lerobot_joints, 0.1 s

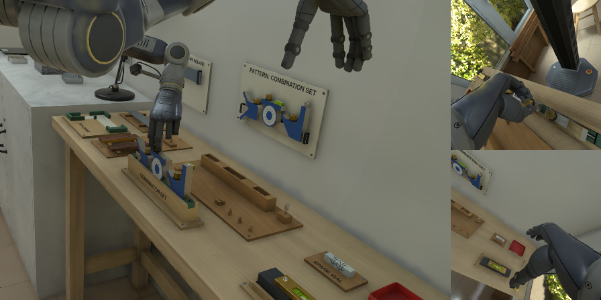R joints -27 107 55 109 -79 -113 -77, 410 -320 442, 0 0 -100, 100 0 0, 96, tips 15 -12 123, 21 106 124, 4 106 125, -13 107 122, -28 104 102. L joints 49 76 -99 81 115 -83 -98, 412 176 128, 0 0 -100, 60 80 0, 8, tips 16 -35 124, 24 -58 125, 6 -59 125, -10 -40 63, -21 -39 57. Torso joints 693. Base. Camera -96 -798 534, 56 75 -34, 82 -56 12
{"right_j1.pos": -27.1, "right_j2.pos": 106.5, "right_j3.pos": 54.7, "right_j4.pos": 109.2, "right_j5.pos": -79.4, "right_j6.pos": -112.6, "right_j7.pos": -77.2, "right_grip.pos": 100, "right_thumb_x.pos": 15.0, "right_thumb_y.pos": -12.1, "right_thumb_z.pos": 123.1, "right_index_x.pos": 21.1, "right_index_y.pos": 105.7, "right_index_z.pos": 124.2, "right_middle_x.pos": 4.0, "right_middle_y.pos": 106.3, "right_middle_z.pos": 125.3, "right_ring_x.pos": -12.5, "right_ring_y.pos": 106.7, "right_ring_z.pos": 121.6, "right_little_x.pos": -28.1, "right_little_y.pos": 104.4, "right_little_z.pos": 102.2, "left_j1.pos": 48.6, "left_j2.pos": 76.1, "left_j3.pos": -98.8, "left_j4.pos": 81.2, "left_j5.pos": 114.7, "left_j6.pos": -82.8, "left_j7.pos": -98.2, "left_grip.pos": 9, "left_thumb_x.pos": 15.6, "left_thumb_y.pos": -35.3, "left_thumb_z.pos": 123.7, "left_index_x.pos": 23.7, "left_index_y.pos": -58.3, "left_index_z.pos": 125.2, "left_middle_x.pos": 6.3, "left_middle_y.pos": -59.1, "left_middle_z.pos": 124.8, "left_ring_x.pos": -9.8, "left_ring_y.pos": -40.3, "left_ring_z.pos": 63.1, "left_little_x.pos": -21.2, "left_little_y.pos": -39.4, "left_little_z.pos": 56.7, "t1.pos": 693.1, "forward.pos": 0.0, "left.pos": 0.0, "turn_left.pos": 0.0}

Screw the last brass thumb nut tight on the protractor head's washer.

{"right_j1.pos": -27.1, "right_j2.pos": 106.5, "right_j3.pos": 54.7, "right_j4.pos": 109.1, "right_j5.pos": -79.4, "right_j6.pos": -112.5, "right_j7.pos": -77.1, "right_grip.pos": 100, "right_thumb_x.pos": 14.9, "right_thumb_y.pos": -12.0, "right_thumb_z.pos": 123.1, "right_index_x.pos": 21.1, "right_index_y.pos": 105.6, "right_index_z.pos": 124.2, "right_middle_x.pos": 3.9, "right_middle_y.pos": 106.3, "right_middle_z.pos": 125.3, "right_ring_x.pos": -12.6, "right_ring_y.pos": 106.7, "right_ring_z.pos": 121.6, "right_little_x.pos": -28.1, "right_little_y.pos": 104.3, "right_little_z.pos": 102.2, "left_j1.pos": 39.3, "left_j2.pos": 77.8, "left_j3.pos": -99.4, "left_j4.pos": 74.7, "left_j5.pos": 114.1, "left_j6.pos": -93.8, "left_j7.pos": -116.0, "left_grip.pos": 0, "left_thumb_x.pos": 17.0, "left_thumb_y.pos": -52.9, "left_thumb_z.pos": 117.0, "left_index_x.pos": 21.8, "left_index_y.pos": -47.9, "left_index_z.pos": 121.7, "left_middle_x.pos": 5.3, "left_middle_y.pos": -49.1, "left_middle_z.pos": 120.9, "left_ring_x.pos": -9.8, "left_ring_y.pos": -40.4, "left_ring_z.pos": 61.1, "left_little_x.pos": -20.2, "left_little_y.pos": -40.4, "left_little_z.pos": 54.7, "t1.pos": 692.8, "forward.pos": 0.0, "left.pos": 0.0, "turn_left.pos": 0.0}
